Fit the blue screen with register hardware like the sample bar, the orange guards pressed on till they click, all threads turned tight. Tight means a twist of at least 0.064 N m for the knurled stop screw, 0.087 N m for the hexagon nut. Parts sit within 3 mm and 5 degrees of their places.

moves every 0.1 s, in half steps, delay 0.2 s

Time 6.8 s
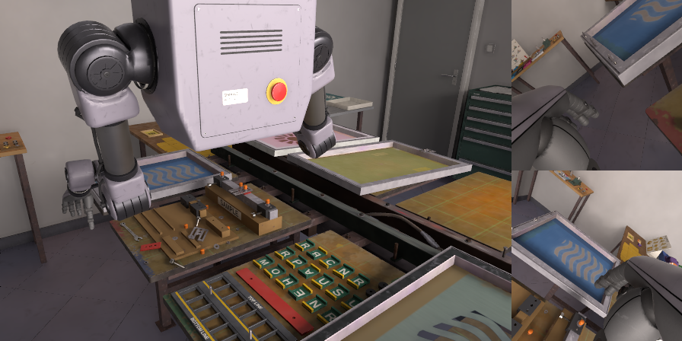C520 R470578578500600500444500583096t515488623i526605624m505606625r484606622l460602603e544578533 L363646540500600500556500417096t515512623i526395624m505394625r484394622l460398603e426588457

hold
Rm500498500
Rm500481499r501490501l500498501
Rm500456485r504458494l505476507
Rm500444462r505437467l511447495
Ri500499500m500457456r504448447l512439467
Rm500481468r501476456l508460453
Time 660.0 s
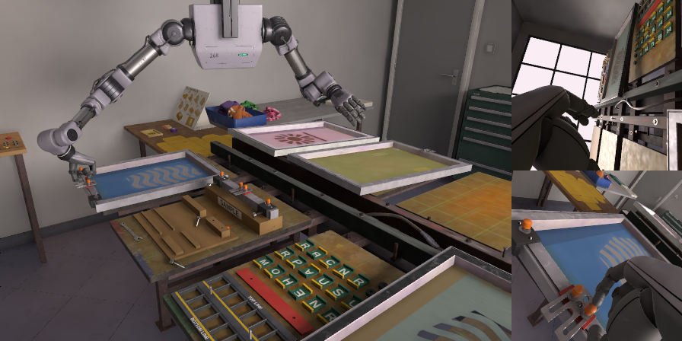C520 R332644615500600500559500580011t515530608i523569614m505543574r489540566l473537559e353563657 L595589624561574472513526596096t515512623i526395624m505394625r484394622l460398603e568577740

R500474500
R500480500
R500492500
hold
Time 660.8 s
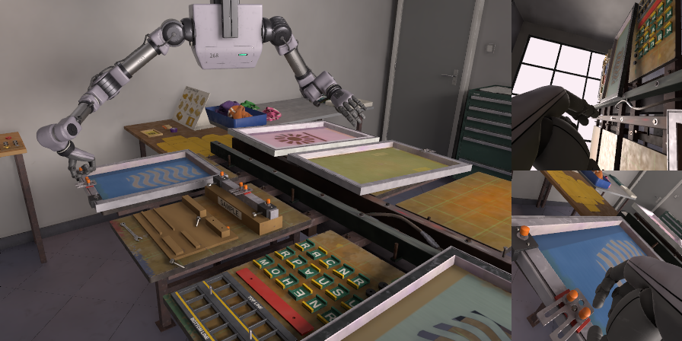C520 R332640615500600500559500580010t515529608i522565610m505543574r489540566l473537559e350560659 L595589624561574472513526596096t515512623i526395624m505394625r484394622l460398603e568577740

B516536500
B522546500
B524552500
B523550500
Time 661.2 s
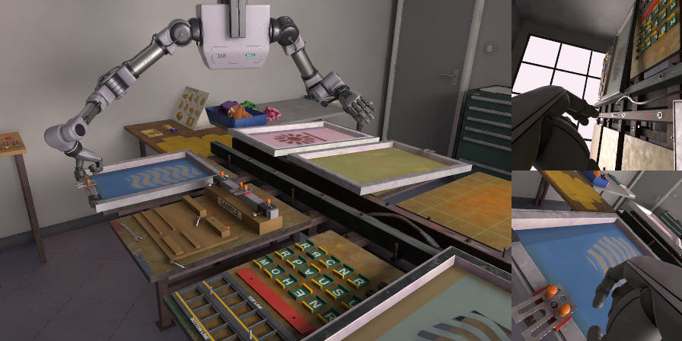C520 R343640613500600500559500580010t515529608i522565610m505543574r489540566l473537559e358560658 L605589622561574472513526596096t515512623i526395624m505394625r484394622l460398603e575577738

B521545500
B516533500
B508517500
hold
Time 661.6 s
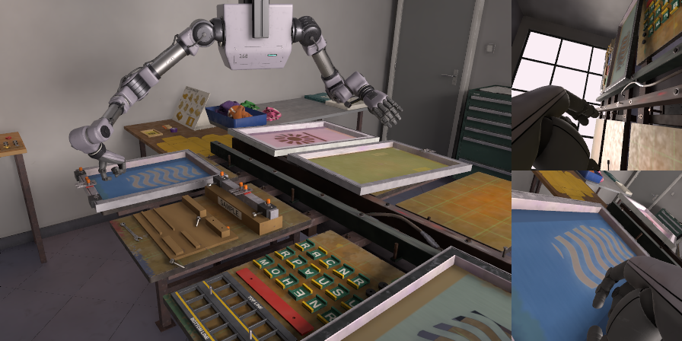C520 R365641608500600500559500580010t515529608i522565610m505543574r489540566l473537559e380560653 L627589618562573472513526596096t515512623i526395624m505394625r484394622l460398603e598577734

hold
hold
hold
hold
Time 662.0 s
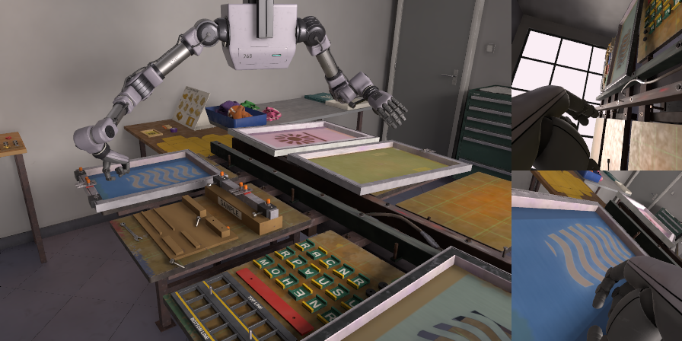C520 R367640608500600500559500580010t515529608i522565610m505543574r489540566l473537559e385560652 L629589618561574472513526596096t515512623i526395624m505394625r484394622l460398603e603577733

R502500498500502500500
R517500490500510500500
R538500477500520500500
R560502461500532500500
R577502451500542500500
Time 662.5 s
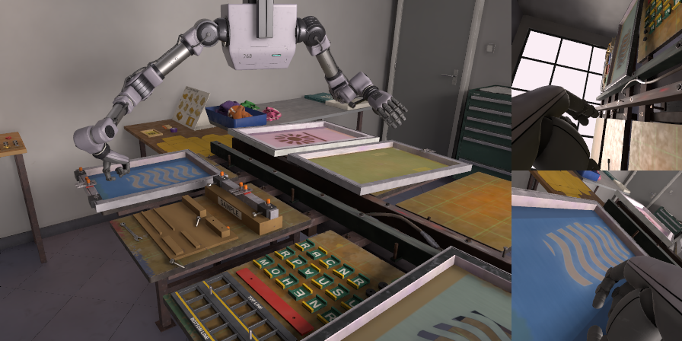C520 R368640607500600500561500579010t515529608i522565610m505543574r489540566l473537559e384560652 L629589618561574472513526596096t515512623i526395624m505394625r484394622l460398603e602577733

R589502444500548500500
R592502442500550500500
R594502442500552498500
R594502440498552498500
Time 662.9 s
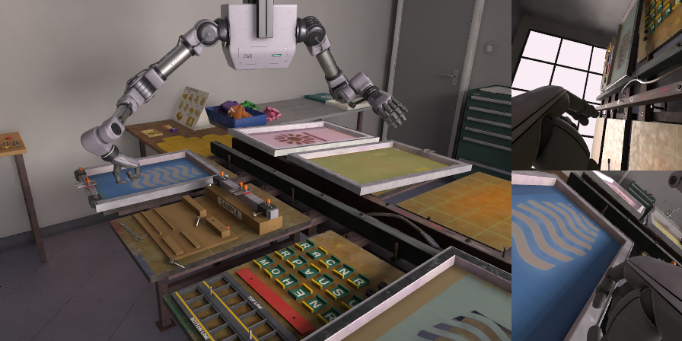C520 R383641598499600500580500559010t515529608i522565610m505543574r489540566l473537559e387563651 L629589618562574472513526596096t515512623i526395624m505394625r484394622l460398603e602577733

R594500440498552498500
R594502440498552500500
R594502440500550500500
R594502442500550500500
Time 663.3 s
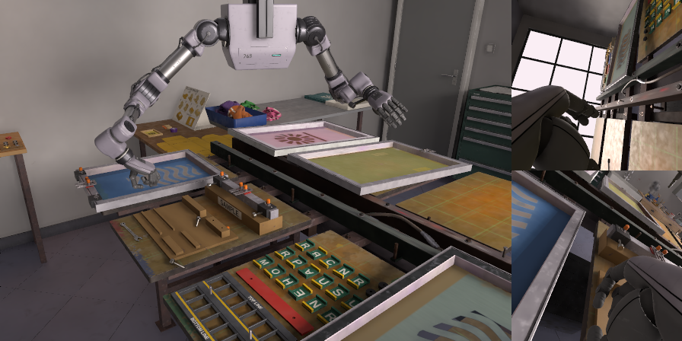C520 R402641586500600500596500527010t515529608i522565610m505543574r489540566l473537559e391567650 L629589618562574472513526596096t515512623i526395624m505394625r484394622l460398603e602577733

R594502440498552500500
R596502440498552500500
R594502440498552500500
R592502440498550500500
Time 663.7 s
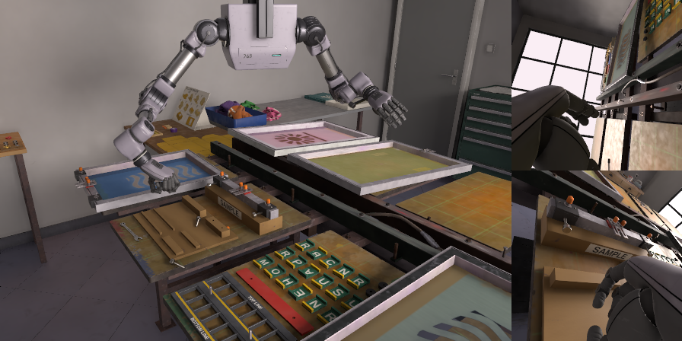C520 R421641573500600501600500490010t515529608i522565610m505543574r489540566l473537559e399574650 L629589618562574472513526596096t515512623i526395624m505394625r484394622l460398603e602577733

R592502440498550500500
R594502442500552500500
R596502440500552500500
R594502442498552502500
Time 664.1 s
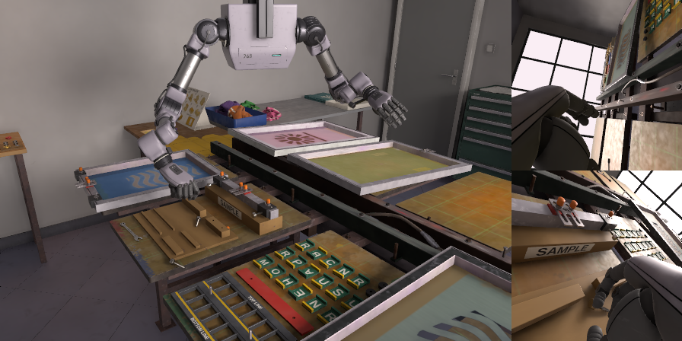C520 R440642561500600500590500456010t515529608i522565610m505543574r489540566l473537559e414584649 L629589618562574472513526596096t515512623i526395624m505394625r484394622l460398603e602577733

R592502442498550502500
R594504442500552502500
R587504444500548502500
R575506453500540502500
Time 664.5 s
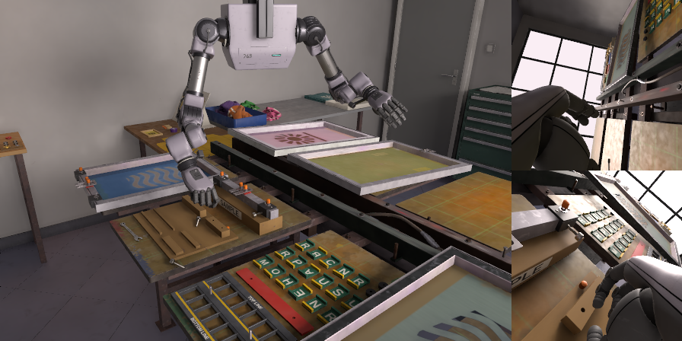C520 R460642549501600500567500426010t515529608i522565610m505543574r489540566l473537559e438590645 L629589618562574472513526596096t515512623i526395624m505394625r484394622l460398603e602578733

R549516470498526502500
R523526486498512502500
R506522499
R502510500500502500500
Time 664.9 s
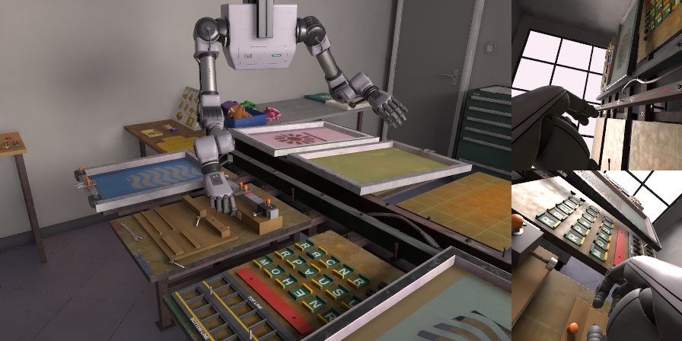C520 R475643539501600500544500410010t515529608i522565610m505543574r489540566l473537559e457589640 L629589617562573472513526596096t515512623i526395624m505394625r484394622l460398603e602577733

hold
hold
hold
hold
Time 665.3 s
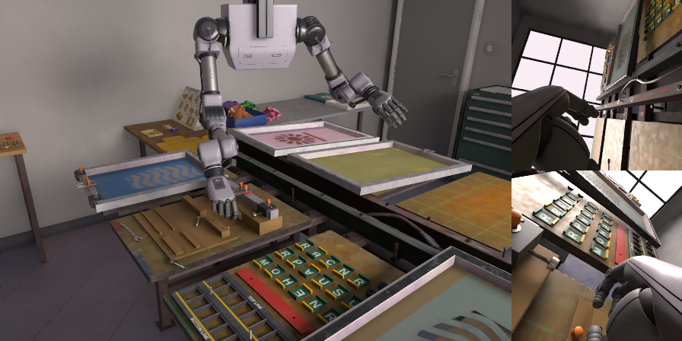C520 R476646539501600500542500409010t515529608i522565610m505543574r489540566l473537559e458589640 L629589618561574472513526596096t515512623i526395624m505394625r484394622l460398603e602577733

hold
R498504500
R498516500
R498530498500500502500
R500538498
R500536500
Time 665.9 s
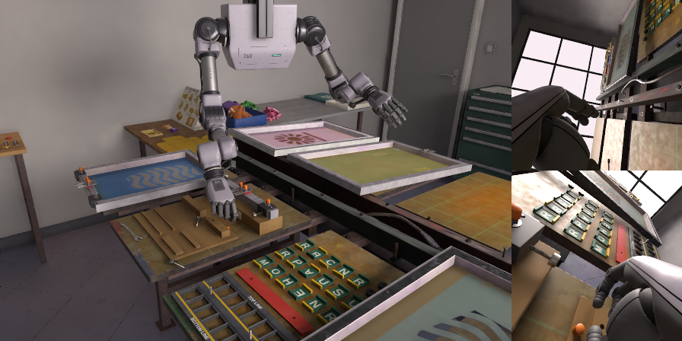C520 R476648539500600500542500409010t515529608i522565610m505543574r489540566l473537559e458589639 L629589618561574472513526596096t515512623i526395624m505394625r484394622l460398603e602577733

R500530500
R500522500
hold
hold
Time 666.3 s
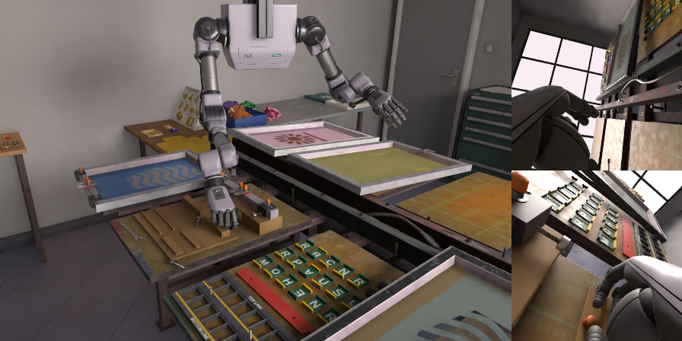C520 R475655538500600500542500409010t515529608i522565610m505543574r489540566l473537559e459588638 L629589618561574472513526596096t515512623i526395624m505394625r484394622l460398603e602577733

R500500500
hold
Ri500498500
Rt500504500i499495500
hold
Ri499495500
Rt500503500i499495500
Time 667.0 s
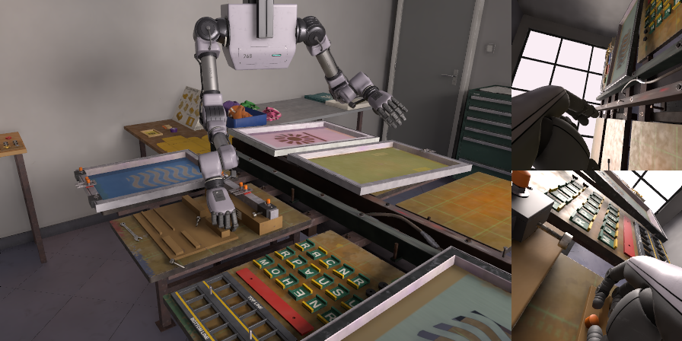C520 R476656538500600500542500409008t515530609i522563610m505543574r489540566l473537559e459588638 L629589618561574472513526596096t515512623i526395624m505394625r484394622l460398603e602577733

Ri499495500
Rt500503500i499494500
Rt500499499i500499499
Rt501502498i500497497m500500499r500500499
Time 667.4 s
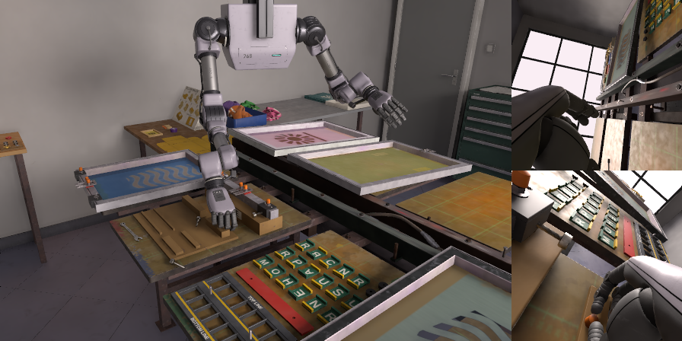C520 R476656538500600500542500409001t515534609i522556610m505543574r489540566l473537559e459588638 L629589618561574472513526596096t515512623i526395624m505394625r484394622l460398603e602577733

Rt501504497i500497497m500500497r500500497l500500498
Rt501505498i500496498
R500494500t501506498i500495498m500500497r500500497l500500497
R500486500m500500497r500500497
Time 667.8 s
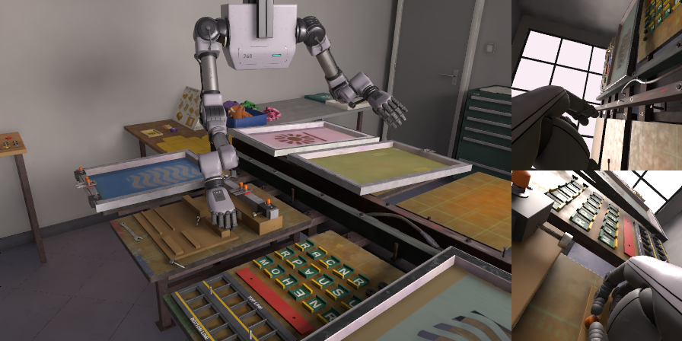C520 R476656538500600500542500409001t515533608i522555609m505543573r489540565l473537559e459588638 L629589618561574472513526596096t515512623i526395624m505394625r484394622l460398603e602577733

R500480500m500500497l500500498
R500476500m500500497r500500497l500500498
R500472500
R500472500m500500497r500501497l500501498
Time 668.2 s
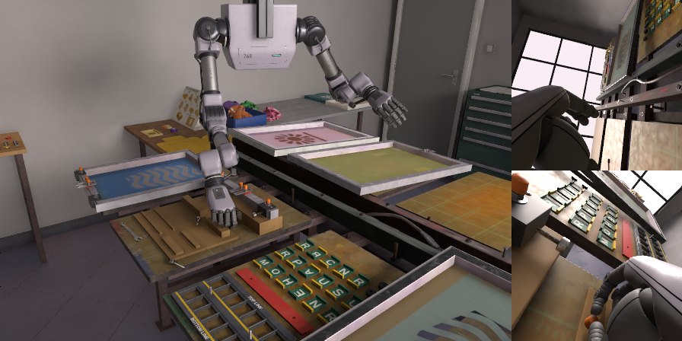C520 R476654538500600500542500409001t515534608i522555610m505543569r489540561l473537556e459589638 L629589618561574472513526596096t515512623i526395624m505394625r484394622l460398603e602577733

R500482500
Rm500500497r500501498l500501498
hold
Rm500501498r500501499l500501498
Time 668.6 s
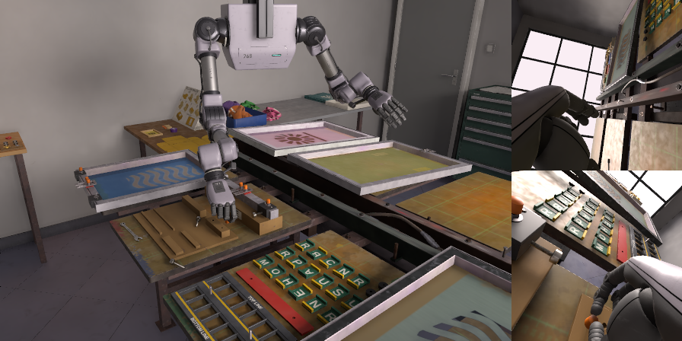C520 R476649538500600500542500409001t515534608i522555610m505543566r488541558l473538554e459589639 L629589618561574472513526596096t515512623i526395624m505394625r484394622l460398603e602577733

R500496498
R500476500
R498452500m500501499r500501499l500501499
R488430505
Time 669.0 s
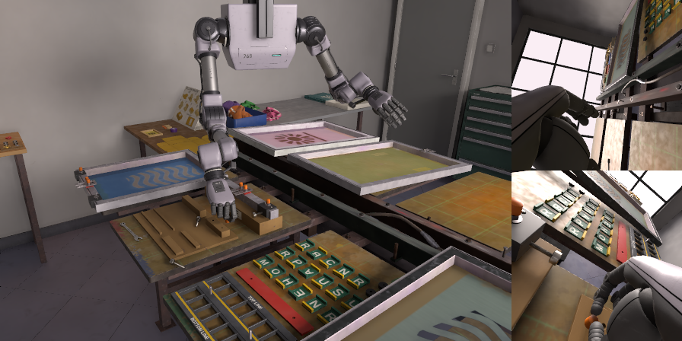C520 R476648538500600500542500409001t515534608i522555610m505544563r488542557l472539551e458589639 L629589618561574472513526596096t515512623i526395624m505394625r484394622l460398603e602577733

R473420510500498500500
R442440525500496500500
R410470536500494500500
R391492546500494498500
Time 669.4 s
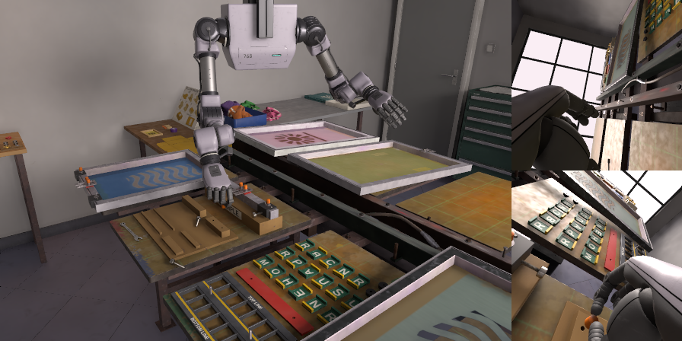C520 R472633540500600499543499410001t515534608i522555610m505545563r488543556l472540551e456590641 L629589618561574472513526596096t515512623i526395624m505394625r484394622l460398603e602577733

R387498546500494498500
R390500544500494500500
R390502544500494500500
R392500544500494498500
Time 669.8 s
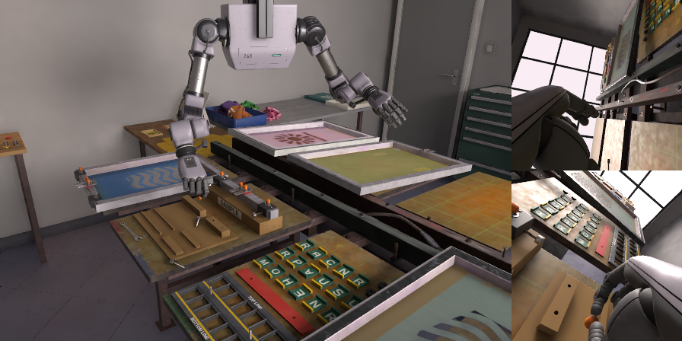C520 R450631549500600499547499412001t515534608i522555610m505545563r488543556l472540551e434591649 L629589618561574472513526596096t515512623i526395624m505394625r484394622l460398603e603577733

R389500546500494498500
R390500544500494500500
R392502544500494500500
R390500544500494500500
